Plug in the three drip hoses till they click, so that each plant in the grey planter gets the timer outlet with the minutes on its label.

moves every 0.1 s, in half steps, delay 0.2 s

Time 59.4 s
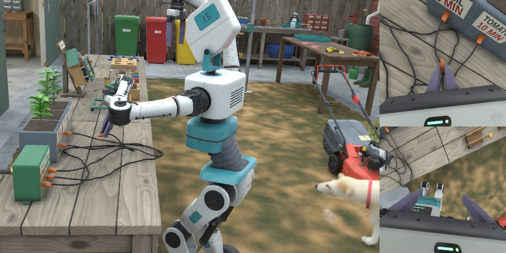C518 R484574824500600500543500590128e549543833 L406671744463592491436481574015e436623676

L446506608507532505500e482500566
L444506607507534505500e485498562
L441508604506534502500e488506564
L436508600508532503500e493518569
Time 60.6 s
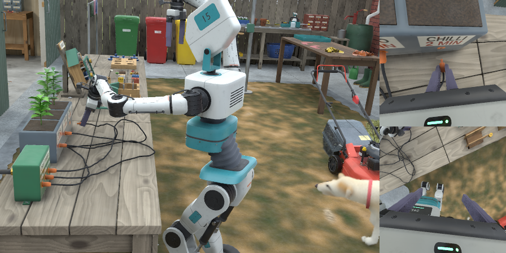C518 R484574824500600500543500590128e550542833 L373677792463590524489471595015e431626709

hold
hold
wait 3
L478498501
L459498503499498502500
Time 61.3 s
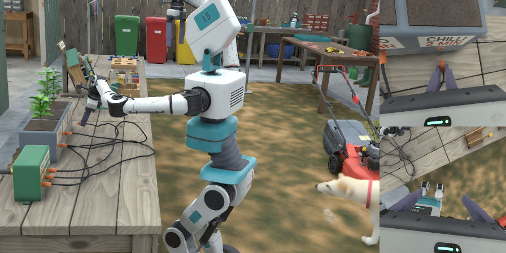C518 R484574824500600500543500590128e550542833 L373677792463590523489471595015e431626709

L461498501
L473498499
L479498499501500503500
L479500499
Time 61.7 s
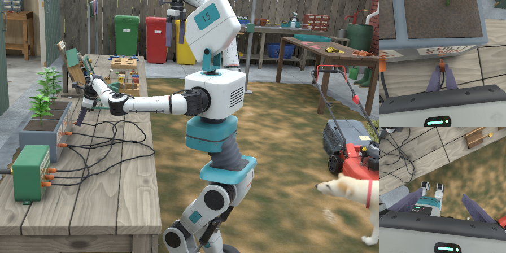C518 R484574824500600500543500590128e550542833 L366676792463590523488471595015e431625713

L480502497
L476502496501498504500
L470502496499498508500
L461504495499496510500
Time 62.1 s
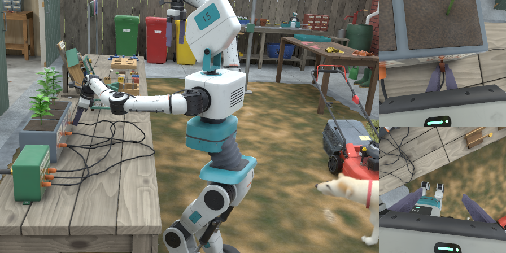C518 R484574824500600500543500590128e550542833 L363676791463590523489471595015e431625715

L460504494501496511500
L458506494500496513500
hold
L460504494
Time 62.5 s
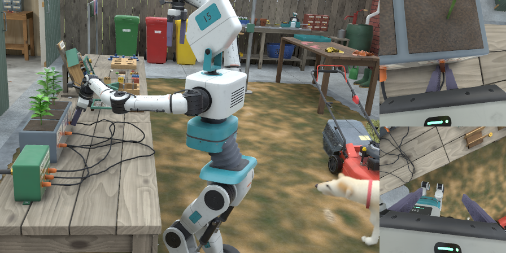C518 R485573824500600500543500590128e550542833 L361676791461589522488471595015e431624717

L480502497502498505500
L500500500504500501500
L504500499502500501500
hold
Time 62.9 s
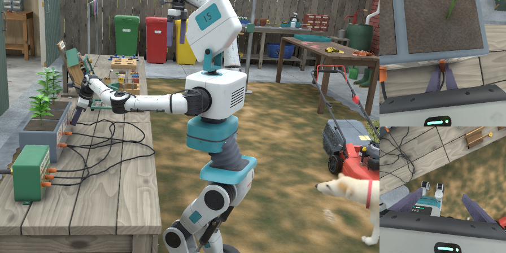C518 R485574824500600500543500590128e550542833 L361676791462590522488471595015e431624717

hold
hold
L503500499500500500516
hold
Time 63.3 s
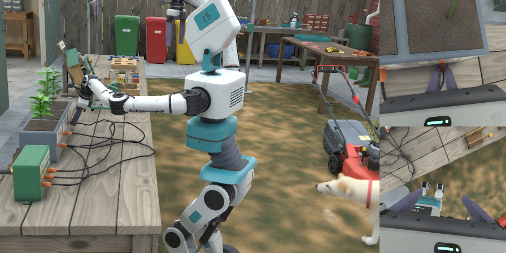C518 R484574824500600500543500590128e549542833 L361676791461589523489470595015e431625715

hold
hold
L502496501
L511484498
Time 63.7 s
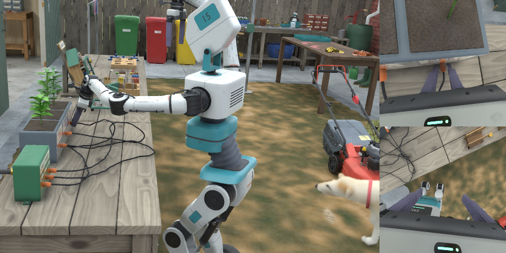C518 R484574824500600500543500590128e550542833 L362676791461589523489470595031e431625715

L523466495
L542444494e495474471
L560430498e496466469
L574430507
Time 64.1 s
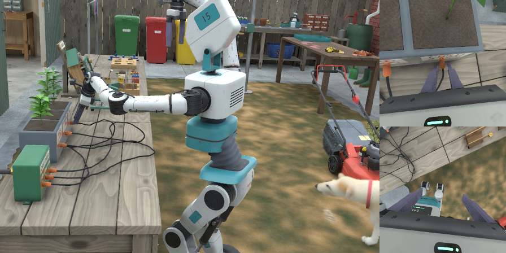C518 R484574824500600500543500590128e550542833 L365671790461589523489470595031e431624713

L580442515
L564460518499500497500
L545478518
L523492512
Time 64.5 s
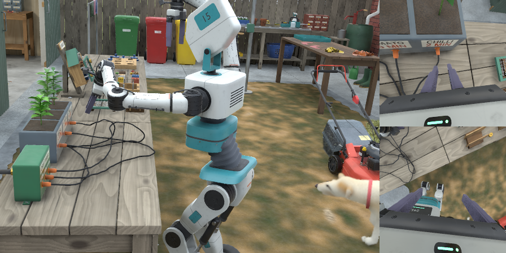C518 R484574824500600500543500590128e550542833 L381657792461589523489470595031e430618708

hold
hold
hold
hold
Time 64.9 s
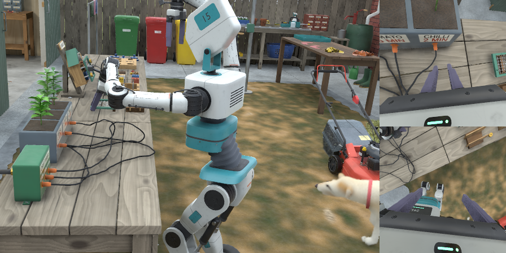C518 R484574824500600500543500590128e550542833 L385655794462589523488471595031e430616709

hold
hold
hold
hold
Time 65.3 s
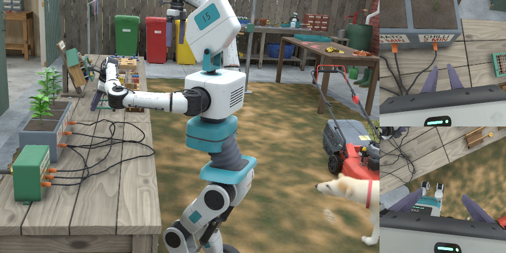C518 R484574824500600500543500590128e550542833 L385655794462589523488471595031e430616709

hold
hold
hold
hold
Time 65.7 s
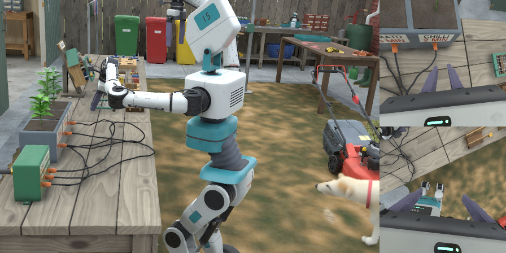C518 R484574824500600500543500590128e550542833 L385655794462589523488471595031e430616709

hold
hold
hold
hold
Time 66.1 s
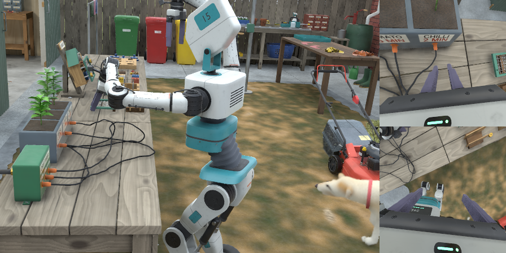C518 R484574824500600500543500590128e550542833 L385655794462589523488471595031e430616709

done
